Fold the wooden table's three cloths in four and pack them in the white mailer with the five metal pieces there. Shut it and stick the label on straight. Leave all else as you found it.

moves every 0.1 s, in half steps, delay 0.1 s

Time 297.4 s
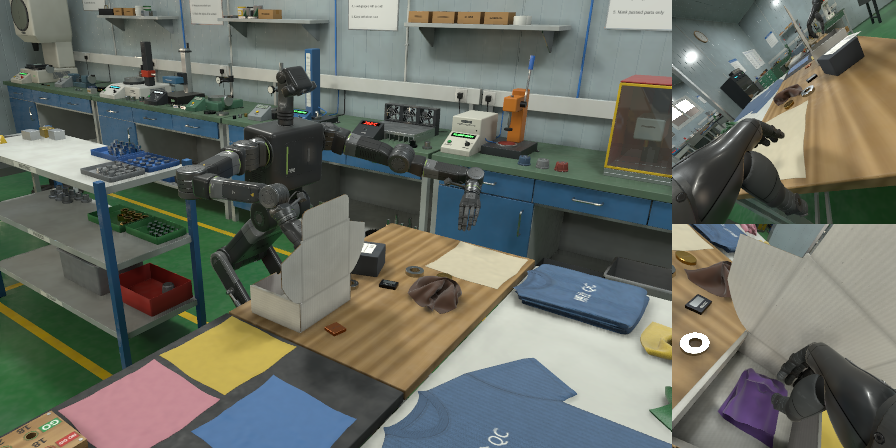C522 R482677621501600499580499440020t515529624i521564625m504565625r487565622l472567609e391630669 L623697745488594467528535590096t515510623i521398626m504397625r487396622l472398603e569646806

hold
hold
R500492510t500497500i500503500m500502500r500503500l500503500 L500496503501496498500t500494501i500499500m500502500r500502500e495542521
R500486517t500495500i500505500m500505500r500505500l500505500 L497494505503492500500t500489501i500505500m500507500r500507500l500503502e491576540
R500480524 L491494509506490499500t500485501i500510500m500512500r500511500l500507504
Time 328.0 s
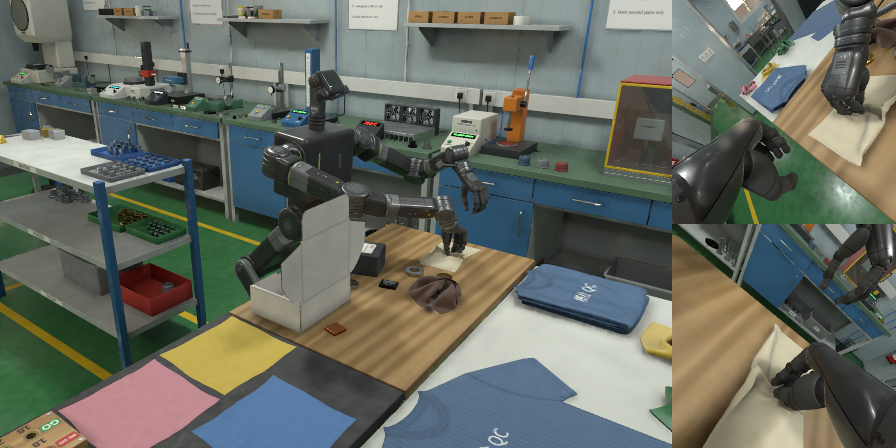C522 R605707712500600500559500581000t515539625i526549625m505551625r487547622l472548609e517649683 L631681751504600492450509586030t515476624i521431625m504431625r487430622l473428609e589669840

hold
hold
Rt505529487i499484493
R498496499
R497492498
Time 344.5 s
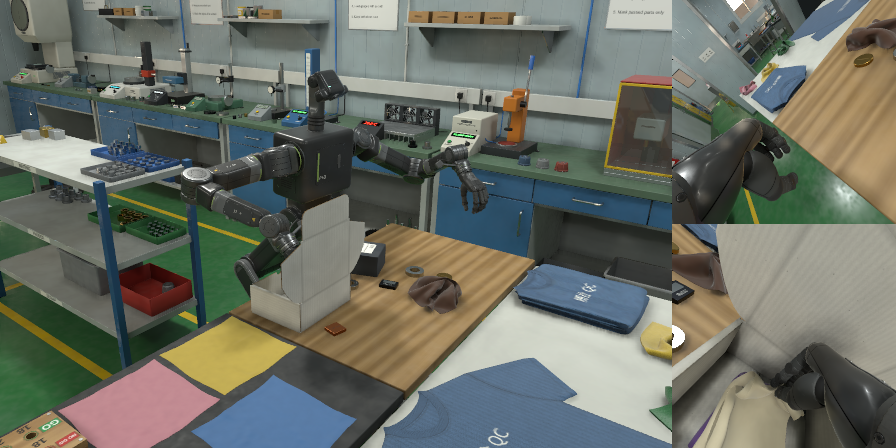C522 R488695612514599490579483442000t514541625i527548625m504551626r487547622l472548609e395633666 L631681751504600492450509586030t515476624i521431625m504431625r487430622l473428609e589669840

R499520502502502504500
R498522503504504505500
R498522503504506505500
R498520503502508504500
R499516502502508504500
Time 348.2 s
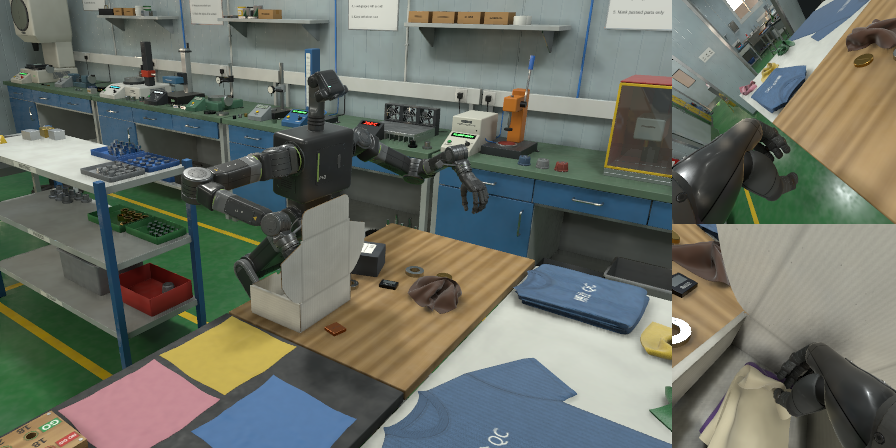C522 R486695614507600495579491439011t515536624i521565625m504559625r487558621l472561609e395632666 L631681751504600492450509586030t515476624i521431625m504431625r487430622l473428609e589669840

Rl500502500e498506506
hold
hold
hold
R499494502
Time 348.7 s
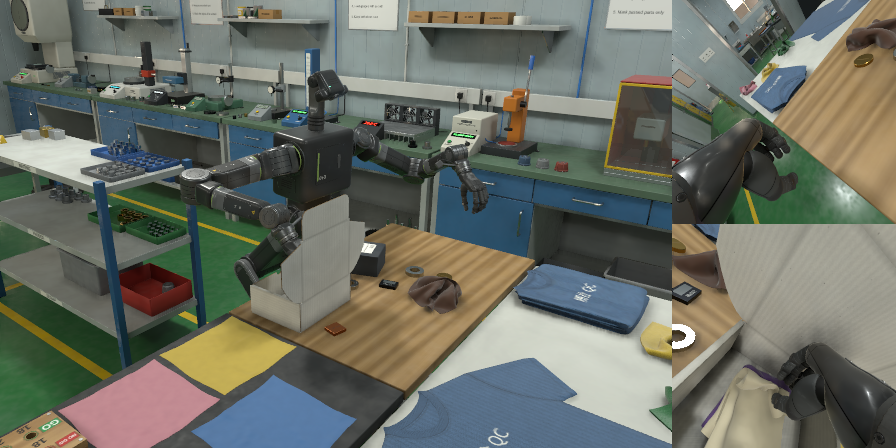C522 R485690614506600496580493440019t515530625i521564625m504564625r487565621l473567609e394633667 L631681751504600492450509586030t515476624i521431625m504431625r487430622l473428609e589669840

R493478507500500503500t500494500i500505500m500506500r500505500l500506500 L500498497
R485458514502500504500t500493500i500507500m500507500r500507500l500507500 L499496492
R480438522504500505500 L497496483500502500500
R478430528504500508500 L497496481
R484436530504500508500 L495496479
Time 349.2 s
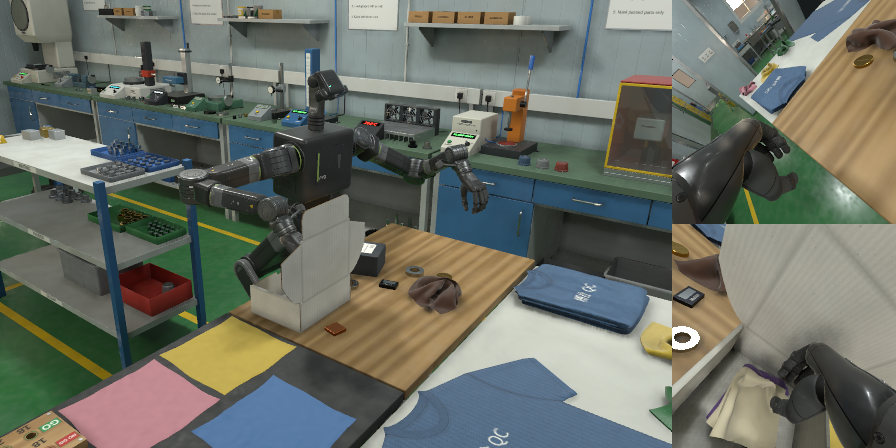C522 R482684617504600497580495440031t515524625i521570625m504570625r487571621l473573609e392634669 L630680750504600492450509586030t515476624i521431625m504431625r487430622l473428609e589670838

R493446531t500499500 L495496479
R507458542503500502500 L496496478500502500500
R520462555 L496498478
R535468568 L495498479500502500500
R545470578 L497496481
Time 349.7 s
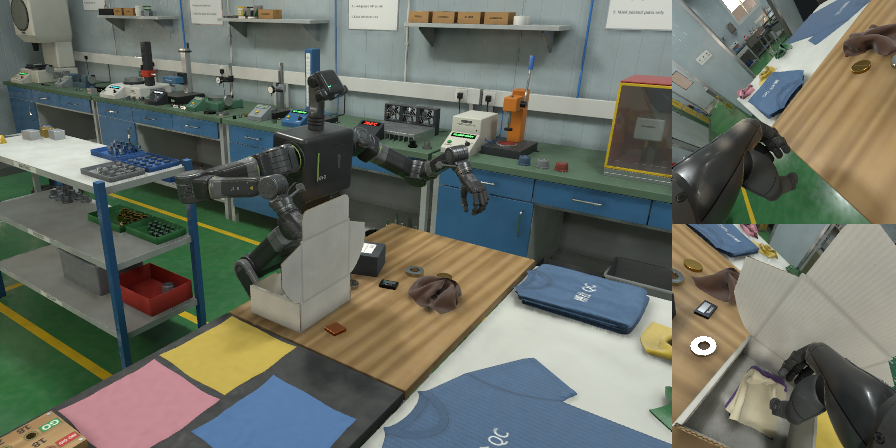C522 R482672626501600500580500440034t515522625i521571625m504571625r487572621l473573609e390635670 L629680744504600492451509587030t515476624i521431625m504431625r487430622l473428609e591670833

R554474584 L495496479500502500500
R555480585 L496496478
R558486582500502500500 L496496478500502500500
R556492573 L495496479
R558496570 L495498479500502500500
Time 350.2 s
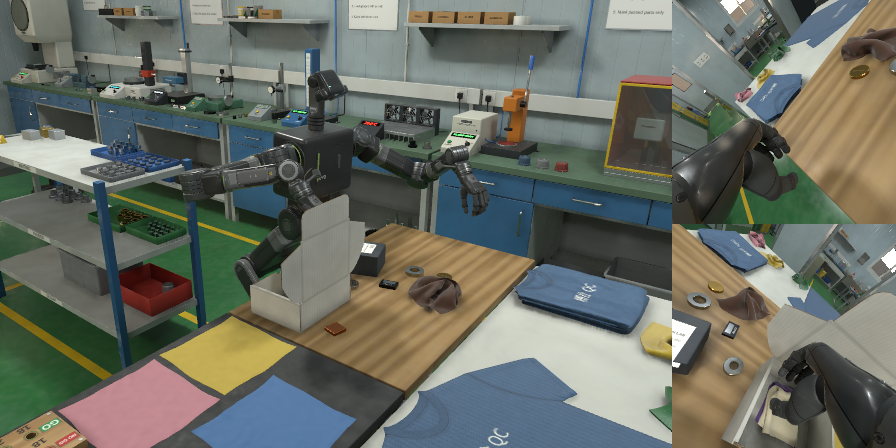C522 R494666645500600500580500440034t515522625i521571625m504571625r487572621l473573609e396631664 L628679739504600492452509588030t515476624i521431625m504431625r487430622l473428609e592671828

R558498567 L495496479
R558498567e571462457 L495496479e504500488
R561498567 L495496479500502500500e504502481
R562498565 L497496481
R562500565 L495496479500502500500
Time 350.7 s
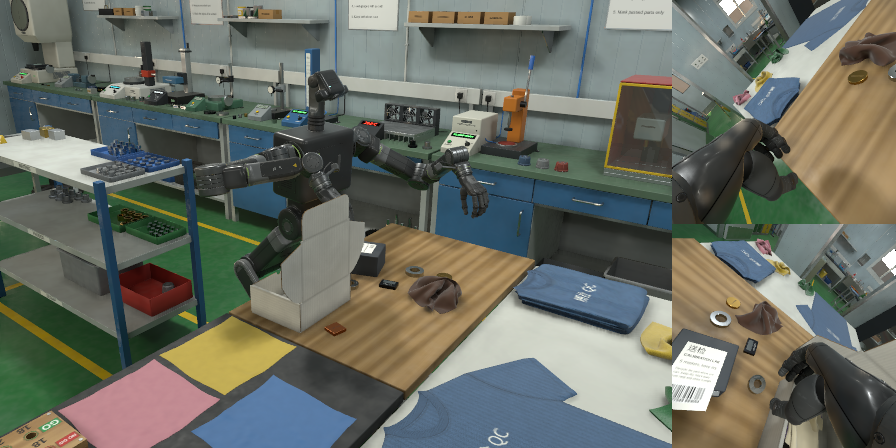C522 R508666661500600500580500439034t515522625i521571625m504571625r487572621l473573609e412623654 L626679734504600492453509588030t515476624i521431625m504431625r487430622l473428609e593671824

R563498561 L495496479
R560498557 L495496479
R558498553e598464485 L495496479500502500500
R557500547500498500500 L493496478
R565502540 L493494478
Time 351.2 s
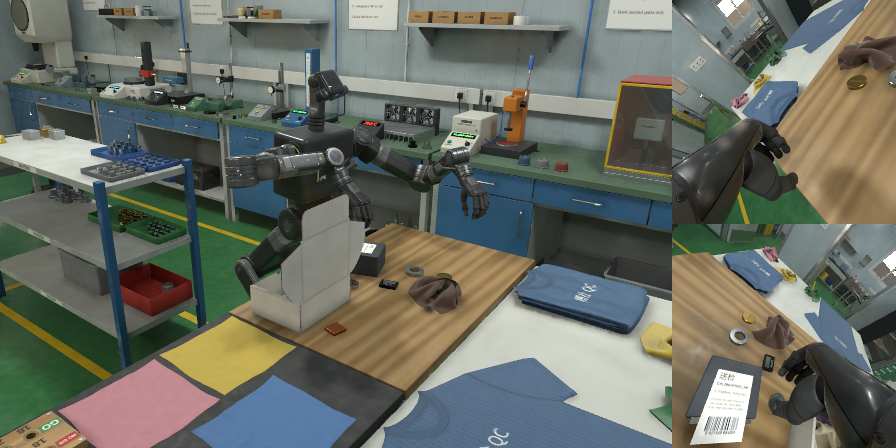C522 R523666675500600500580500439034t515522625i521571625m504571625r487572621l473573609e436615647 L625678729504600492455508589030t515476624i521431625m504431625r487430622l473428609e593671818

R575504533 L492494480498502499500
R586508521501498498500 L492494480
R591510512501496498500e591496510 L494496481500502500500
R589514499e580502512 L495496479
R586516489500496500500e566506510 L493494478500502500500
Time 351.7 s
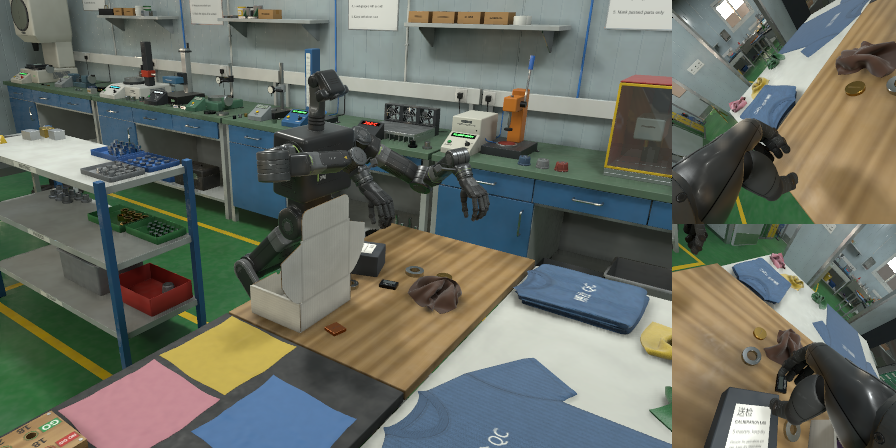C522 R542668681500600500581500441034t515522625i521571625m504571625r487572621l473573609e459611647 L624678724504600492456509589030t515476624i521431625m504431625r487430622l473428609e594671814

R573518475498496499500e550512508 L493492478
R563522466498494499500e534516504 L490496479
R555522456500494497500e522516503 L493494478501502498500
R555528453501492498500 L492494480
R556532451501492498500 L493494478500502500500
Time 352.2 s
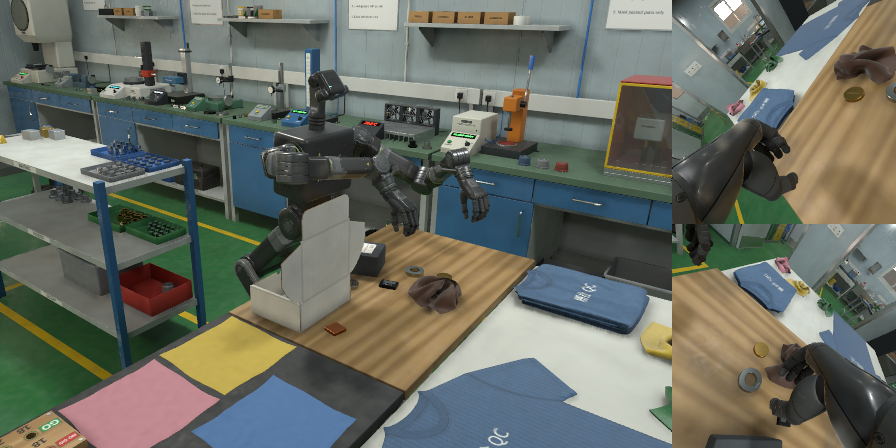C522 R560673675499600500583501444034t515522625i521571625m504571625r487572621l473573609e471613649 L623677718504600492457508590030t515476624i521431625m504431625r487430622l473428609e594670809

R556534451498492499500 L492494480
R549530458498492499500 L494496484
R535522468 L495496489
R519512484 L496496492
L497496498
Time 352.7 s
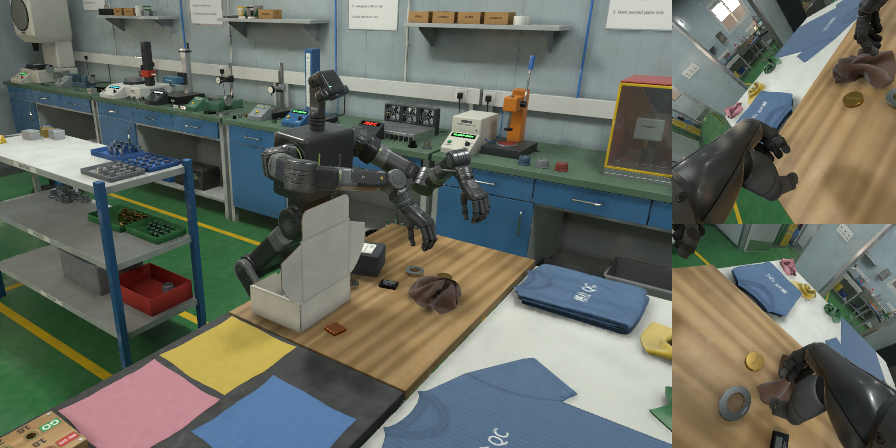C522 R572680664499600500586501449034t515522625i521571625m504571625r487572621l473573609e477619650 L622676714503600493458508590030t515476624i521431625m504431625r487430622l473428609e594670805

hold
hold
hold
hold
R496498502 L499500502
hold
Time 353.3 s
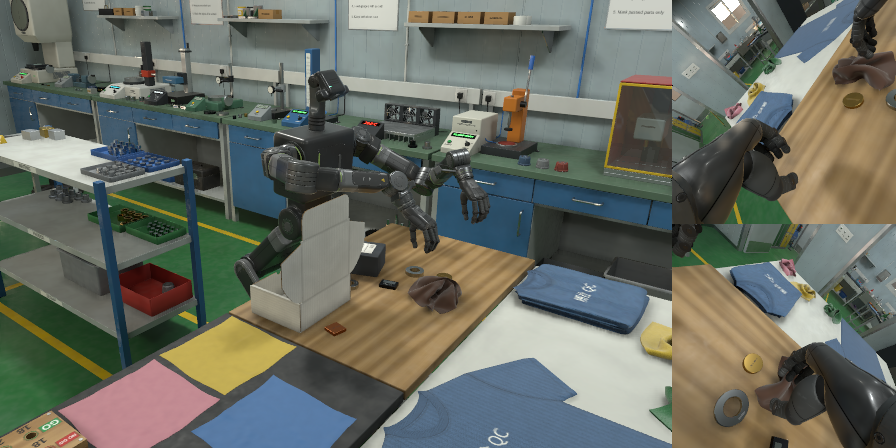C522 R573681663500600500586500449034t515522625i521571625m504571625r487572621l473573609e477620650 L622676714503600492458508590030t515476624i521431625m504431625r487430622l473428609e594670804

hold
hold
R483492510 L486498485t500502500i500498500m500498500r500498500l500498500
R469486520500502500500 L470498467
R454478531500504500500e473480493 L452498447500498500500
R446474535501504498500e470480494 L443500438503496500500
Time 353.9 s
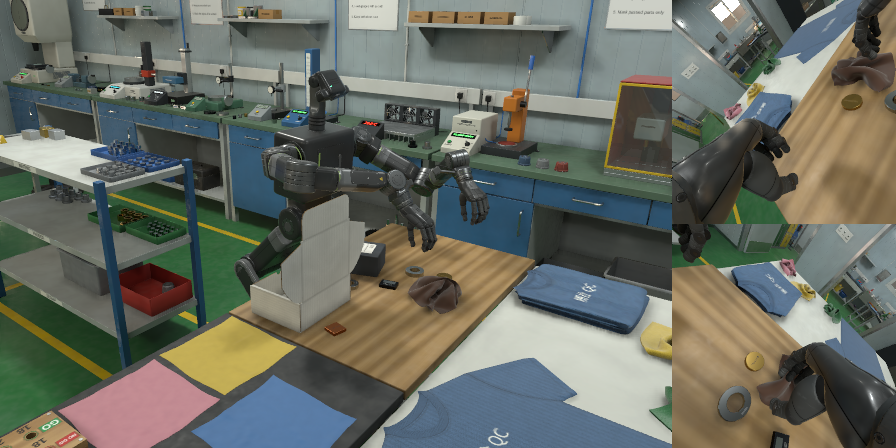C522 R570680665500600500586500449034t515522625i521571625m504571625r487572621l473573609e475619649 L620677711503600492458508590032t515477624i521429626m504429625r487429622l473427609e594670802

R440474536500504500500e466478493 L439504433503494500500
R440476534500506500500 L439504430
R442478530500506500500 L440506432502496501500
R444480527500506500500 L442508433502496501500
R446480521500506500500 L444508434502494501500
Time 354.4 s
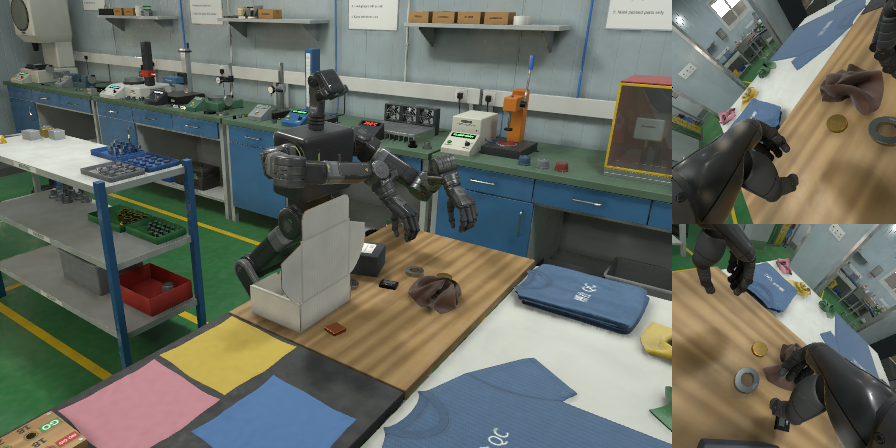C522 R557675673501600500584499445034t515522625i521571625m504571625r487572621l473573609e468615648 L606678695503600494455507589034t515478624i521429626m504429625r487428622l473426609e590670788

R449484518 L444510434500494500500
R448486515 L444512434500494500500
R449488511500498503500 L444514434502494501500
R444488503500496503500e451492497 L442516433502492501500
R442488496500494500500 L440522429502490501500
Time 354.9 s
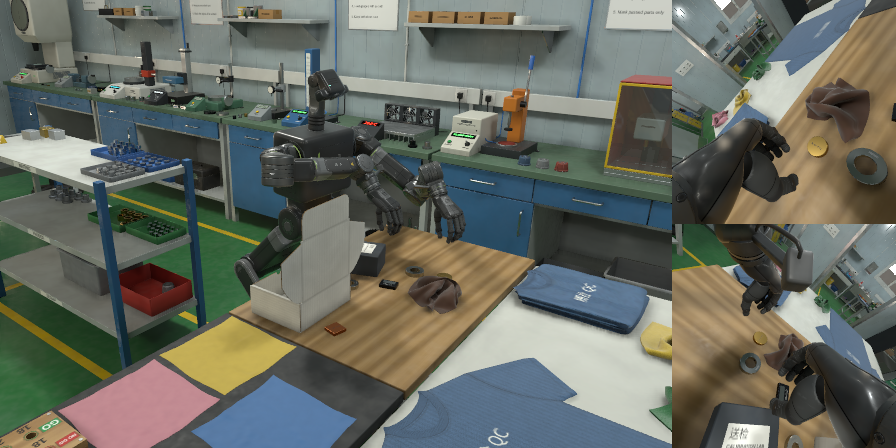C522 R544671677500600500583500444034t515522625i521571625m504571625r487572621l473573609e456613646 L591681678502600496450505586034t515478624i521429626m504429625r487428622l473426609e581670769

R439488489500494500500 L438530428503488502500
R437488483 L440534429503488502500e459482437
R436490477500496500500 L447542436503488502500e472472449
R435492471500496500500 L461548448502488501500e485468462
R435492467500494500500 L474556467502490501500e492474477
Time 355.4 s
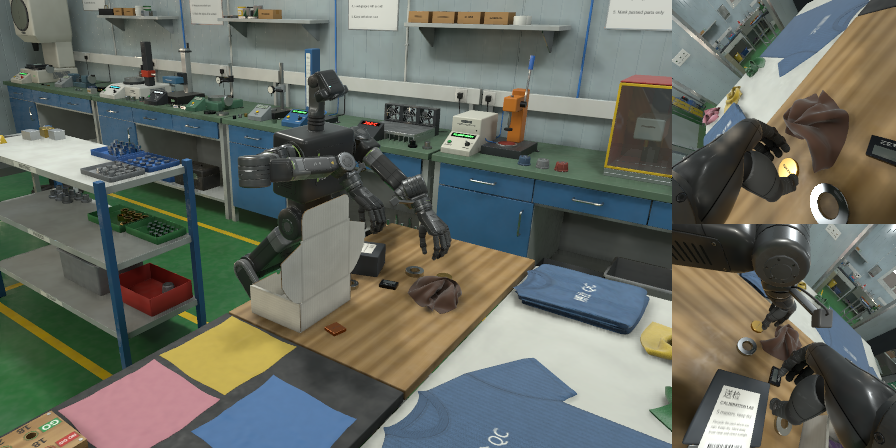C522 R530669674501600500585499447034t515522625i521571625m504571625r487572621l473573609e441615646 L578689662501600499443501582034t515478624i521429626m504429625r487428622l473426609e573666757

R436494465 L482562480500490500500e496482488
R445496467499496502500 L493562493500492500500e501490496
R459496474 L497550498499494502500e501494498
R479498485 L500528500e501498498
L500512503
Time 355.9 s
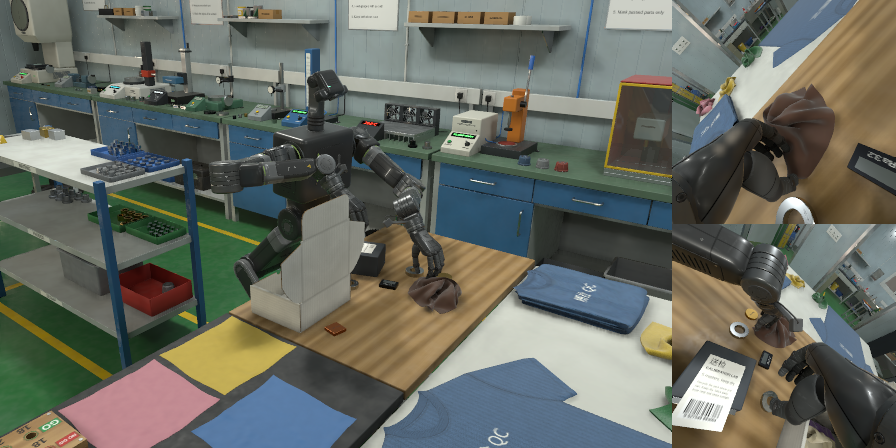C522 R516669666500600500586499450034t515522625i521571625m504571625r487572621l473573609e421620650 L574703657501600501437500577034t515478624i521429626m504429625r487428622l473426609e572662754

hold
R500496503
hold
hold
hold
R501498506 L500496503
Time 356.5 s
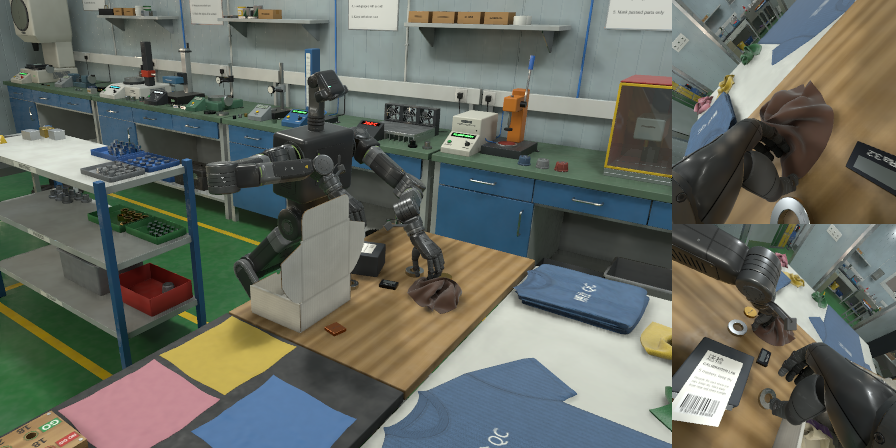C522 R515669665500600500586500450034t515522625i521571625m504571625r487572621l473573609e419621651 L574705657500600500436500577034t515478624i521429626m504429625r487428622l473426609e572662754

hold
hold
R500496503
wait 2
L500502503
L500508503
L499514504
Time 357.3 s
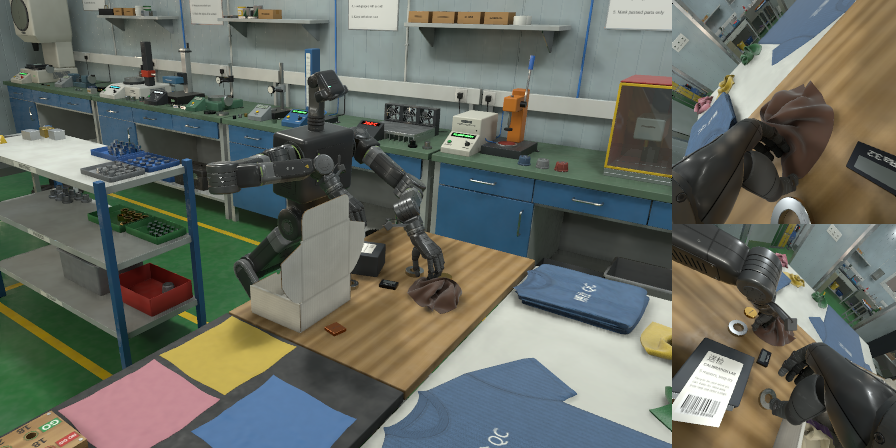C522 R516668665500600500586500450034t515522625i521571625m504571625r487572621l473573609e420621651 L574705657500600500436500577034t515478624i521429626m504429625r487428622l473426609e572662754

L498516503
L499514502
L500510503
L500508503
Lm500499501
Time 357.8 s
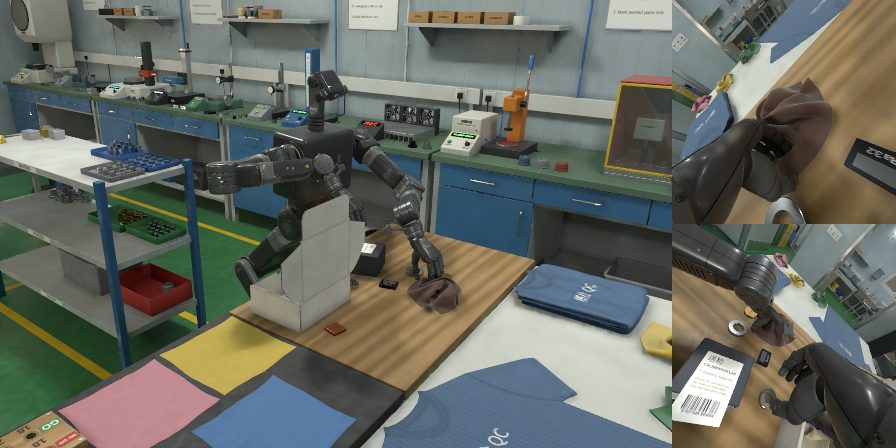C522 R515668665500600500586500450034t515522625i521571625m504571625r487572621l473573609e420621651 L574708657500600500436500577033t515478624i521429625m504430625r487428622l473426609e571664755

hold
L499508504i500499500m500498501
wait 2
Lm500497501
Li500499500m500497502
hold
Lm500497502
hold
Lm500496502
hold
Li500499501
hold
Lt500498501i500501501m500500502r500503500l500502500
Lt500496500i500506500m500504501r500506500l500504500
L500508503t500495500i500507499m500505500l500504500
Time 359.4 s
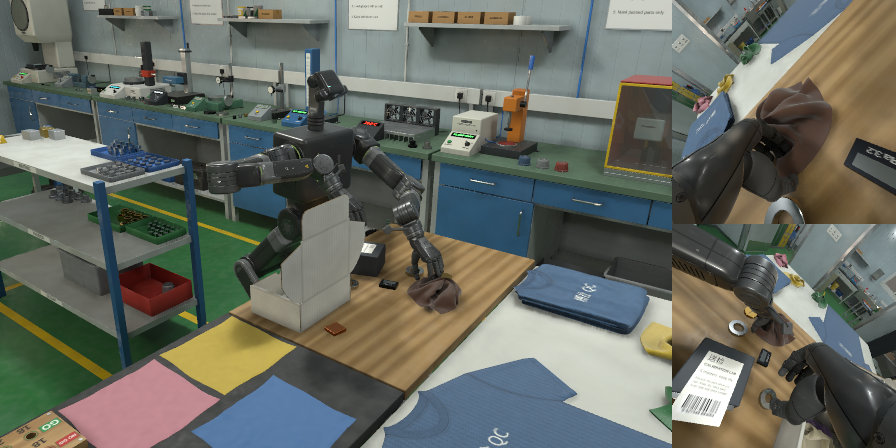C522 R515668665500600500586500450034t515522625i521571625m504571625r487572621l473573609e420621651 L574708657501600499436501577033t515477624i521429626m504430625r487429622l473426609e571664755

L499508504t500494499i500508499m500505500r500506500l500505500
Lt500495500i500506500m500505500r500506500l500505500
Li500504500r500506500l500505500
L501506506t500496500i500505500m500504501r500506500l500505500
Lt500495500i500505500m500504501r500506500l500505500
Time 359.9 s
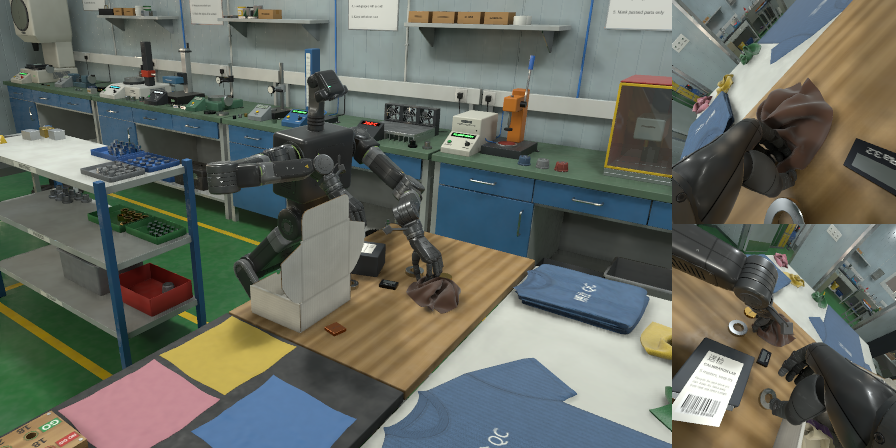C522 R515668665500600500586500450034t515522625i521571625m504571625r487572621l473573609e420621651 L574708657500600500436501577018t515471624i521438626m504437625r487439622l473434609e571664754

Lt500495500i500505500m500504501r500506500l500505500
Lt500495500i500505500m500504501r500506500l500505500
Lt500495500i500505500m500504501r500506500l500505500
L499508504t500494500i500505500m500504501r500506499l500506500
Lt500494500i500506500m500504501r500506499l500506500
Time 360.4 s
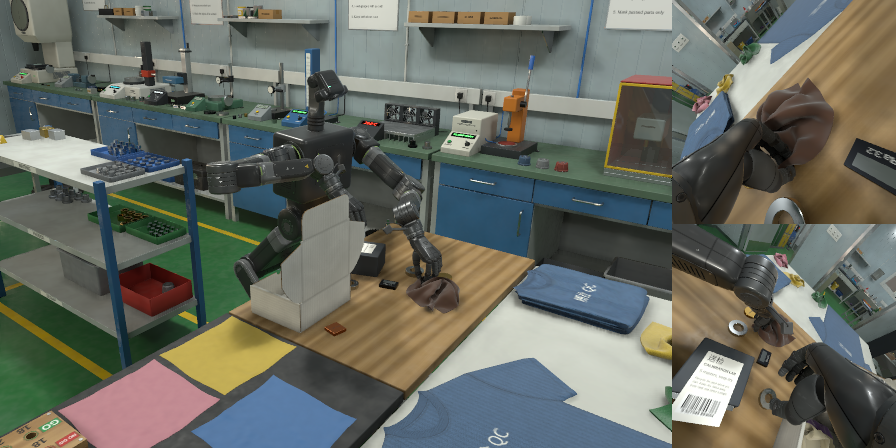C522 R515668665500600500586500450034t515522625i521571625m504571625r487572621l473573609e420621651 L574708657500600500436500577005t515465625i521445626m504445625r487447622l472442609e571664755

Lt500493499i500506499m500504500l500506500
Lt500492499i500506498m500505500l500506500
Lt500491497m500501499
L501508506t501481493i499510496m500504498
Lt503472488i498515494m500506497
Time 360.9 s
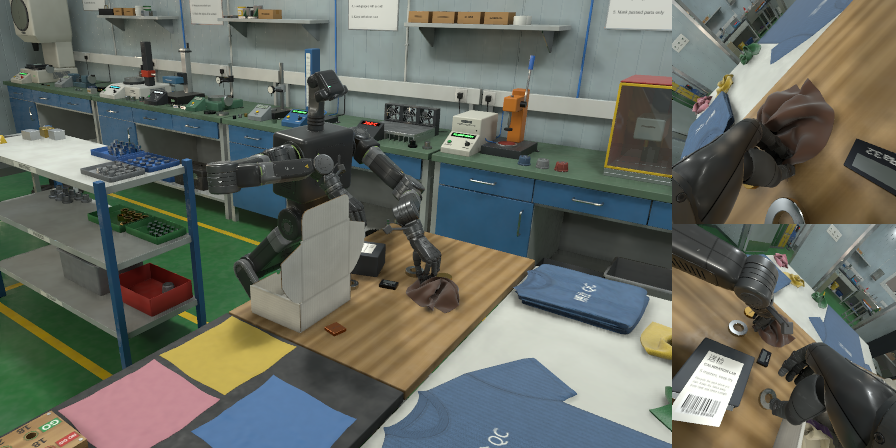C522 R515668665500600500586500450034t515522625i521571625m504571625r487572621l473573609e420621651 L574708657500600500436500577000t515463626i522448626m504449626r487453621l472450610e571664754

Lt503470487i498516493m501508497
hold
hold
Lt503470487
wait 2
L502488501e505484496
L502476501e512470494
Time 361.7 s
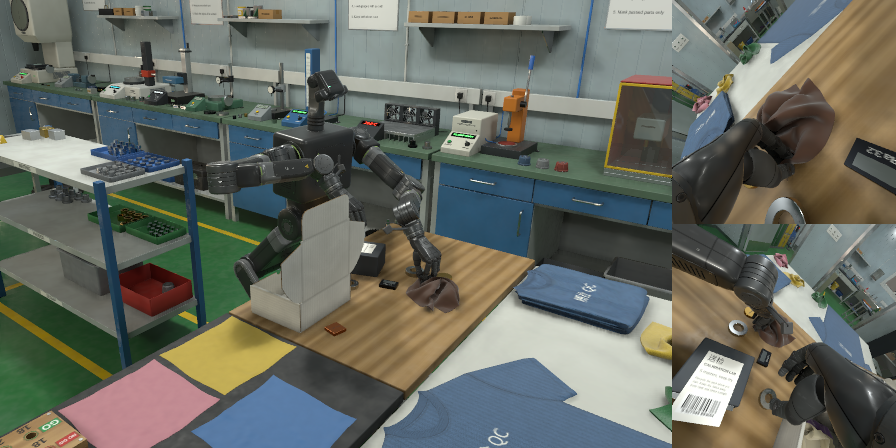C522 R515668665500600500586500450034t515522625i521571625m504571625r487572621l473573609e420621651 L574708657500600500436500577000t515462625i522449626m505449625r487453621l472451610e571664755

L506456499502498501500e519454491
L506444502e520448492
R499498504500498500500 L509434501e520442492
L512434501e518440495
L516436501e518440495
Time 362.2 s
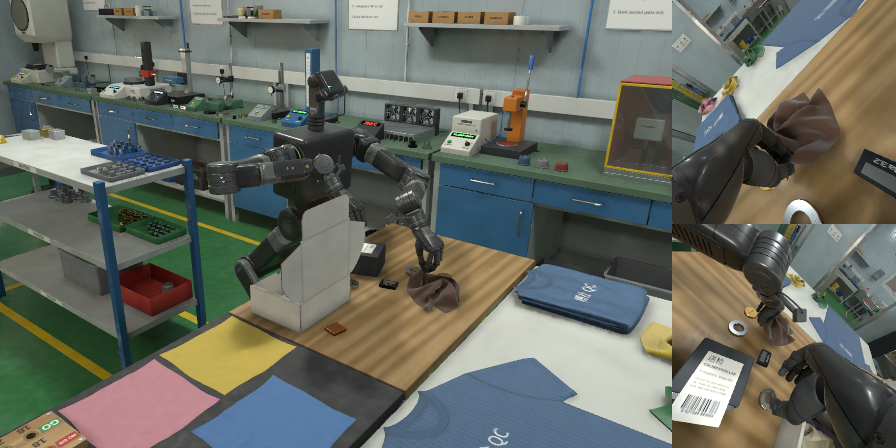C522 R516668665500600500587500450034t515522625i521571625m504571625r487572621l473573609e420621651 L576697656500600501436499577000t515461625i522449626m505448626r487453621l472451610e576654753

L519436504e518440498
L521436505e515450503
L521436508e510460502
L520436509
L521438512
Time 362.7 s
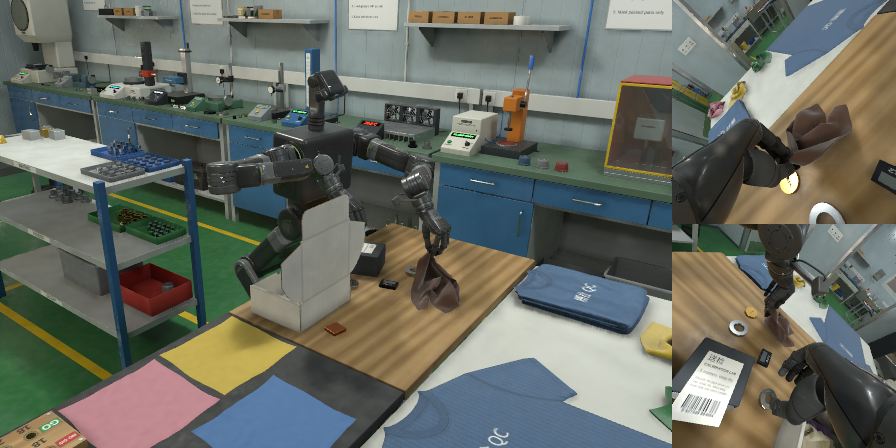C522 R516668665500600500587500450034t515522625i521571625m504571625r487572621l473573609e420621651 L580682657500600501436499577000t515461625i522449626m505448626r487453621l472451610e580642753

L520440514497500498500
L519440515493500495500
L517440517492500494500
L520440521491500491500
L519442525491500491500
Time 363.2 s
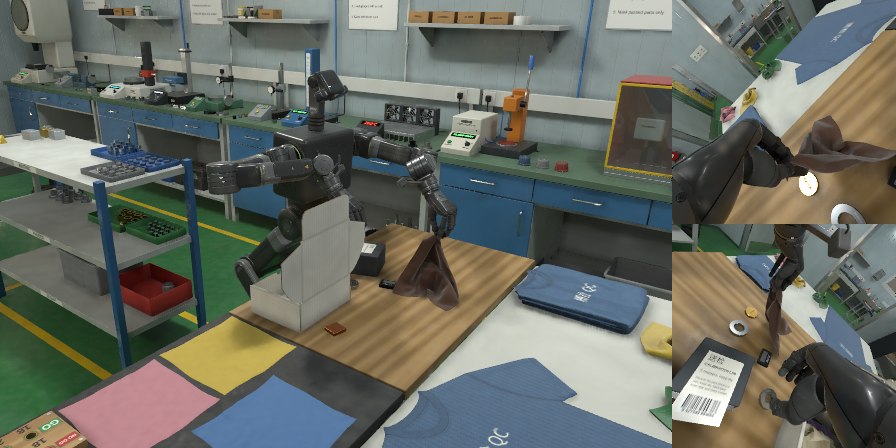C522 R516668665500600500587500450034t515522625i521571625m504571625r487572621l473573609e419621651 L585668659502600497436504577000t515461625i522449626m505448626r487453621l472451610e583636756

L521442527491500491500e524474529
L522442528490500493500
L522446528490500493500
L519454525492500494500
L512466521495500494500
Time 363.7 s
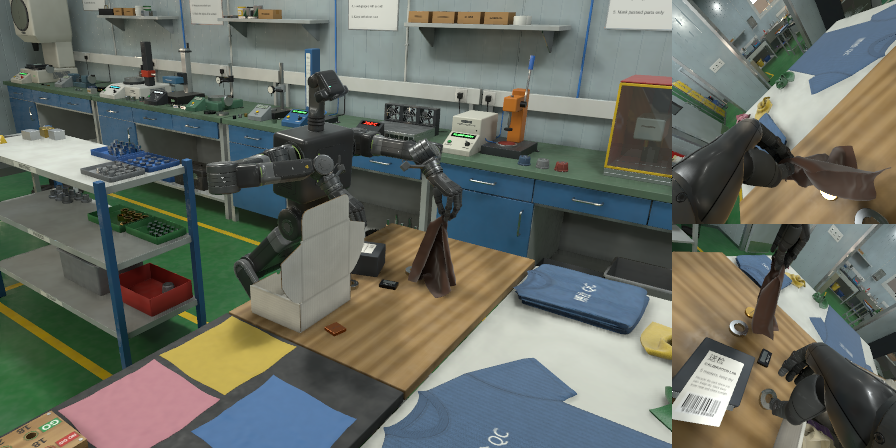C522 R516668665500600500587500450034t515522625i521571625m504571625r487572621l473573609e419621651 L590655665509599489436514576000t515461625i522449626m505448626r487453621l472451610e589630763

L508480513
hold
hold
hold
hold
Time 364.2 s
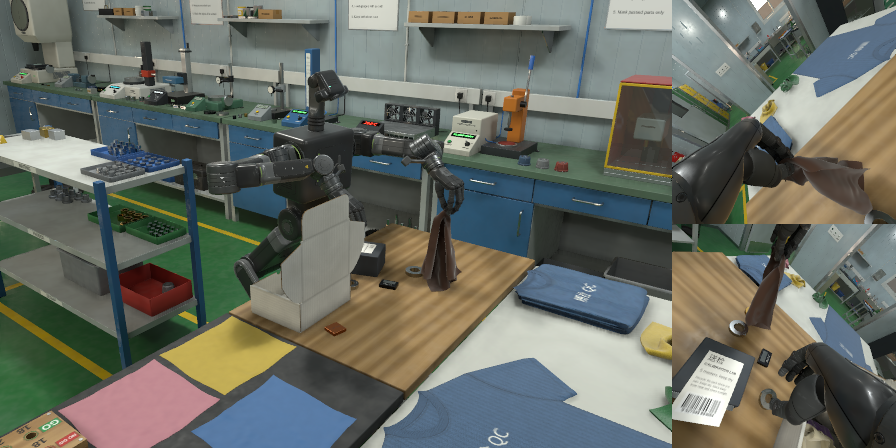C522 R516668665500600500587500450034t515522625i521571625m504571625r487572621l473573609e419621651 L592652666511599488437517576000t515461625i522449626m505448626r487453621l472451610e591629766

hold
hold
hold
hold
hold
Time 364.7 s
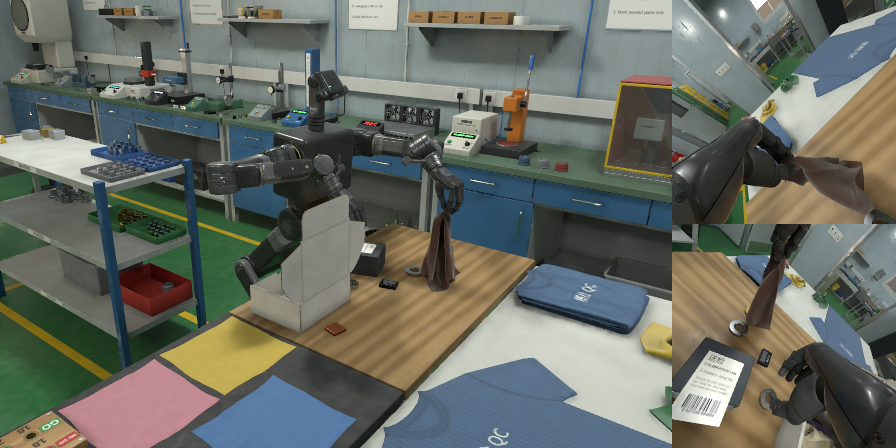C522 R516668665500600500587500450034t515522625i521571625m504571625r487572621l473573609e419621651 L592652666511599488437517576000t515461625i522449626m505448626r487453621l472451610e591629766

hold
hold
R510494507498498499500 L503480509498500499500
R521492515500494497500 L509462516495500497500
R536490522498492496500 L516440523493500495500
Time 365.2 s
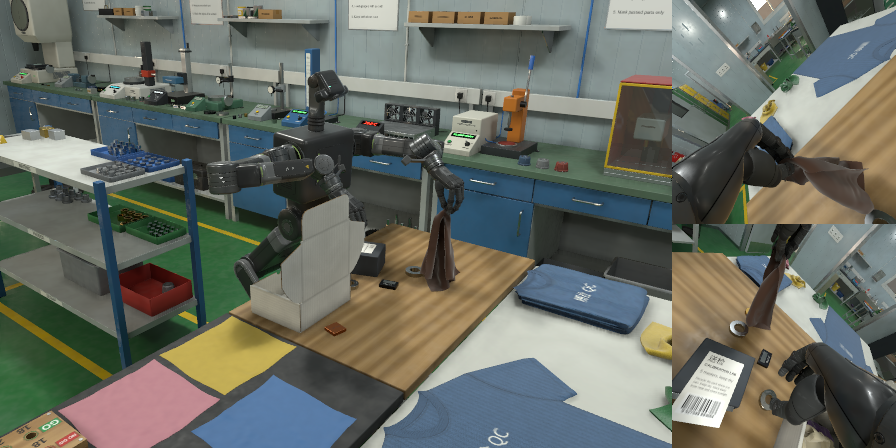C522 R517668666501600499587499451034t515522625i521571625m504571625r487572621l473573609e420621651 L592650667512598487437517575000t515461625i522449626m505448626r487453621l472451610e591629766

R542490527499490494500 L518434530492500494500
R547490528497488493500 L520430534492500494500
R543490525497486493500 L522434535490500493500e516472533
R541492526497486493500 L524440536492500494500
R539494525497488493500 L524446539492500494500
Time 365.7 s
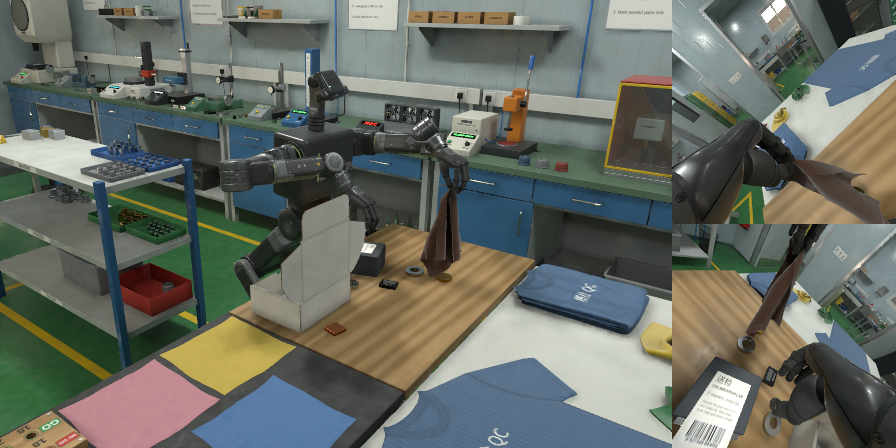C522 R527666671505600498591495460034t515522625i521571625m504571625r487572621l473573609e429618648 L597635673516597480438526574000t515461625i522448626m505448626r487453621l472451610e594623772

R539496525497488493500 L526454543492502494500
R537496524497488493500e538490497 L530460545492502494500
R536496525497488493500 L530464548493504495500
R534496524497488493500 L531466551495504497500
R533498523499486494500 L530468555495504497500
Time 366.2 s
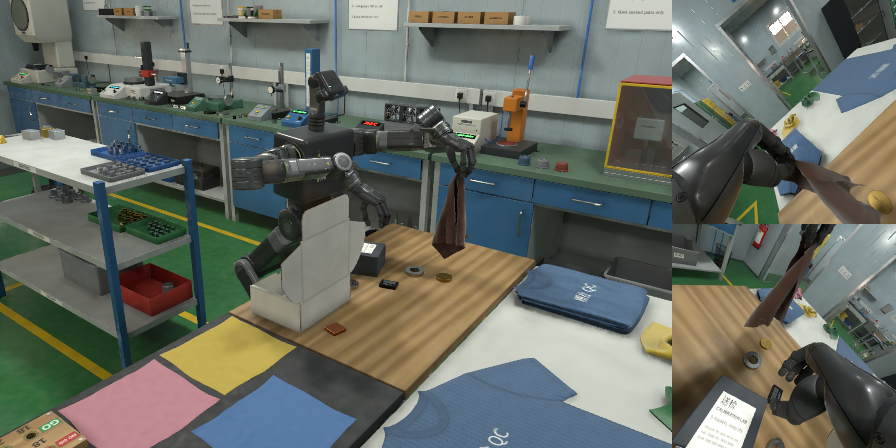C522 R536666676510599497595489469034t515522625i521571625m504571625r487572621l473573609e438616647 L604625683520594474440533573000t515461625i522448626m505448626r487453621l472451610e599621782

R531498522499486494500 L530470558496504495500
R532498520499488494500 L531472561495504497500
R532498520497488493500 L531474563495504497500e513498565
R530498521497486493500 L534478567495504497500
R528498519500486493500 L534478570495504497500
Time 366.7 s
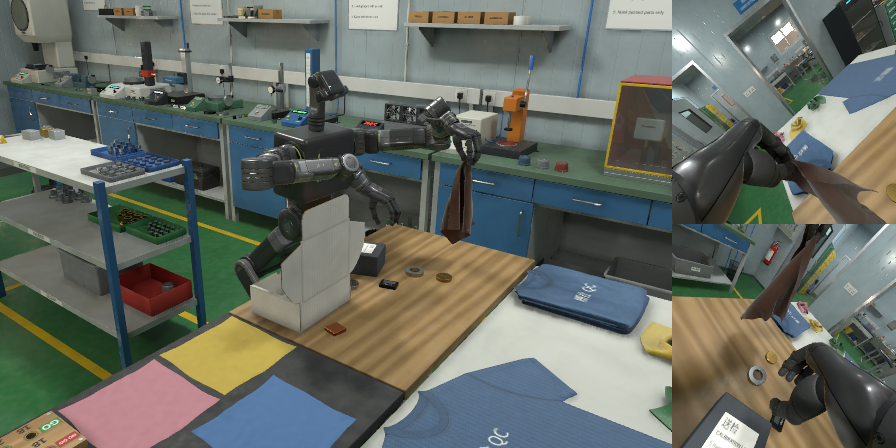C522 R545666680515599497597485480034t515522625i521571625m504571625r487572621l473573609e445616646 L612619696522593470444538574000t515461625i522448626m505448626r487453621l472451610e603621795

R526500518500488493500 L533486575497504498500
R525498517499488494500 L533488575495504497500
R519498515499490494500 L530492565497504498500
R514498512498492496500 L522494549497504498500
R505498506500496497500 L511496527
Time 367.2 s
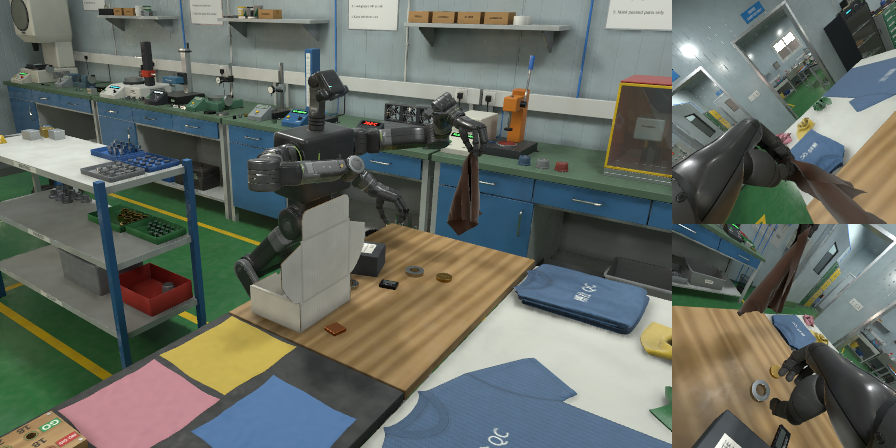C522 R551666684520598498597480490034t515522625i521571625m504571625r487572621l473573609e450617645 L621616712523591466447542574000t515461625i522448626m505448626r487453621l472451610e604624813

R502498501
hold
hold
hold
hold
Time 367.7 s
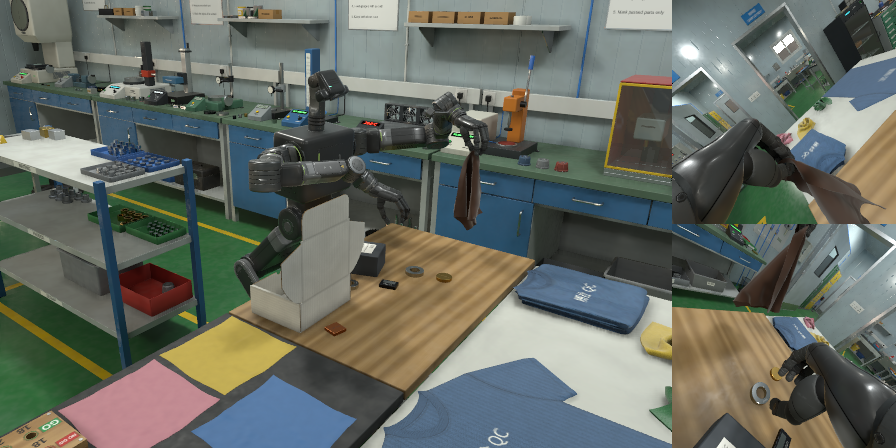C522 R551666684521598498597479491034t515522625i521571625m504571625r487572621l473573609e451618645 L622616714524591465448542574000t515461625i522448626m505448626r487453621l472451610e604624816

hold
hold
hold
hold
hold
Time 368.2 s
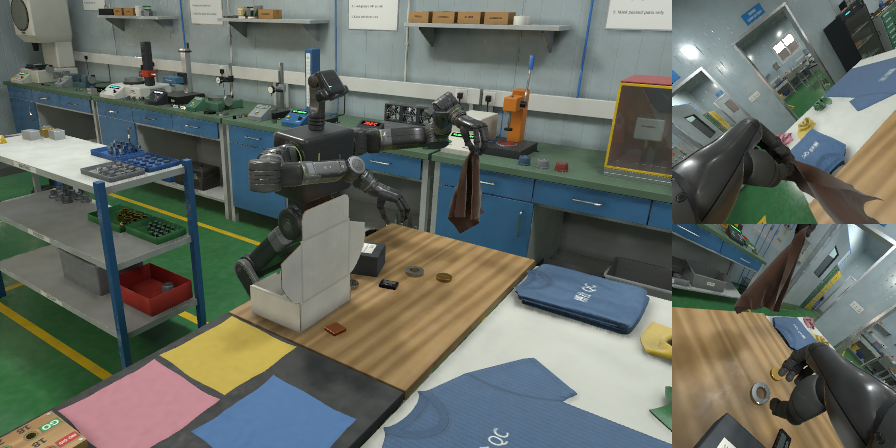C522 R551666684521598498597479491034t515522625i521571625m504571625r487572621l473573609e451618645 L622616714524591465448542574000t515461625i522448626m505448626r487453621l472451610e604624816

hold
hold
hold
hold
hold
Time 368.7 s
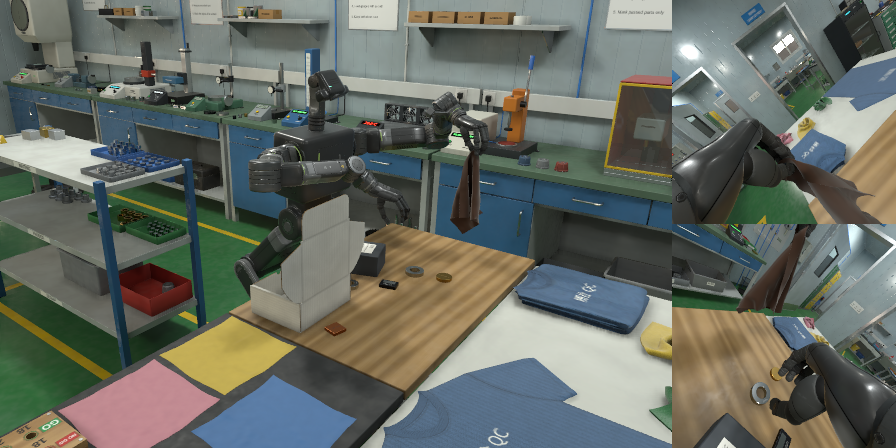C522 R551666684521598498597479491034t515522625i521571625m504571625r487572621l473573609e451618645 L622616714524591465448542574000t515461625i522448626m505448626r487453621l472451610e604624816

hold
hold
hold
hold
hold
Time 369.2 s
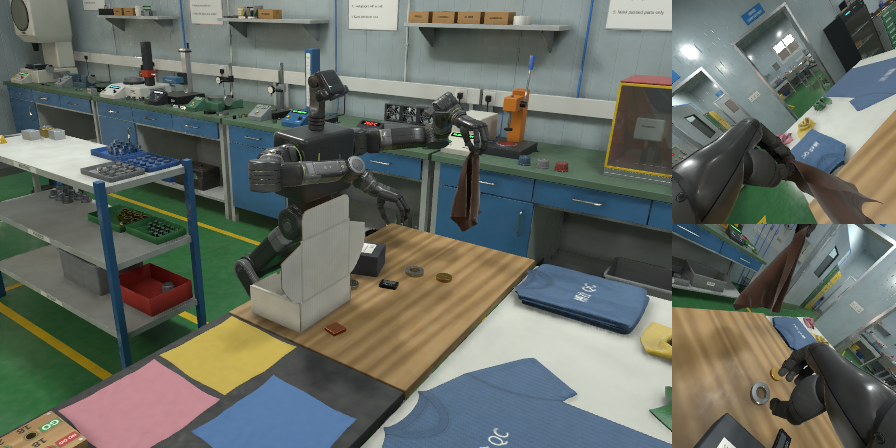C522 R551666684521598498597479491034t515522625i521571625m504571625r487572621l473573609e451618645 L622616714524591465448542574000t515461625i522448626m505448626r487453621l472451610e604624816

hold
hold
hold
hold
hold
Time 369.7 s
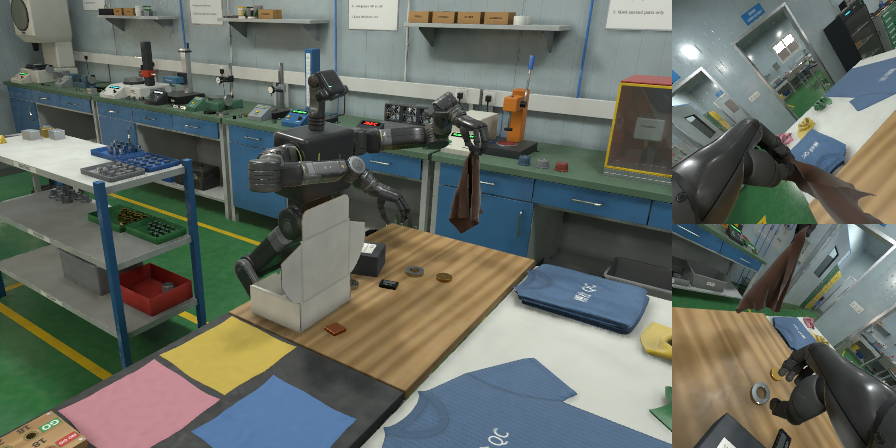C522 R551666684521598498597479491034t515522625i521571625m504571625r487572621l473573609e451618645 L622616714524591465448542574000t515461625i522448626m505448626r487453621l472451610e604624816

hold
hold
hold
hold
hold
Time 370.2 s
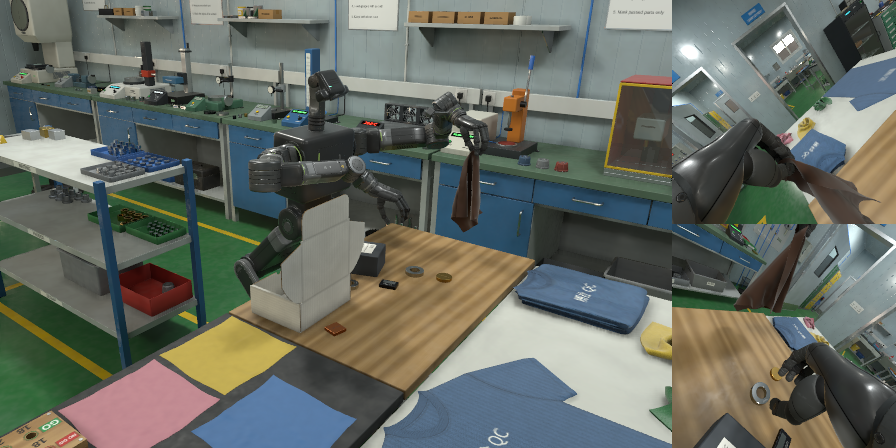C522 R551666684521598498597479491034t515522625i521571625m504571625r487572621l473573609e451618645 L622616714524591465448542574000t515461625i522448626m505448626r487453621l472451610e604624816

hold
hold
hold
hold
hold
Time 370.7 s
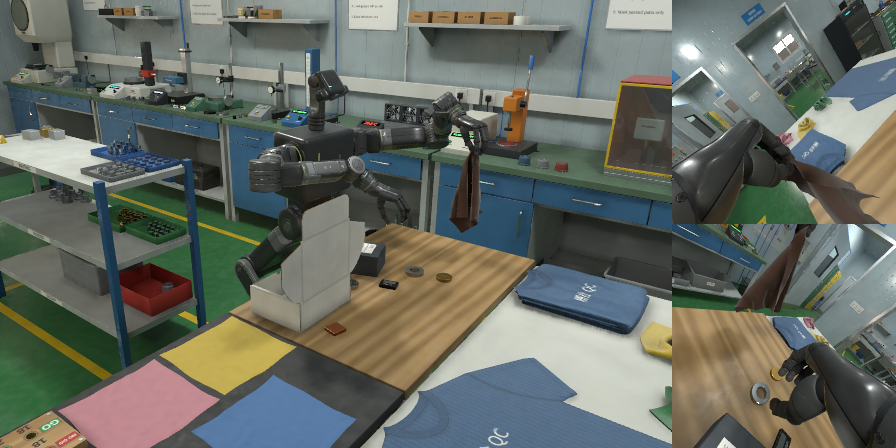C522 R551666684521598498597479491034t515522625i521571625m504571625r487572621l473573609e451618645 L622616714524591465448542574000t515461625i522448626m505448626r487453621l472451610e604624816

hold
hold
hold
hold
hold
